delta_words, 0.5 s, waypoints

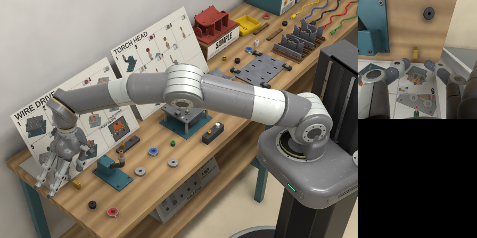R -343 1276 1138, -3 100 -4, -60 -5 -80, 30, tips 0 -27 176, 30 123 158, 0 26 178, -30 123 158. Base. Camera 2221, 0 68 74, 100 0 0

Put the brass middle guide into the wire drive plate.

R right 1 down 59 away 2 tipaway 0 close 1t500500500i500501498m500499500r500501498 B500500500
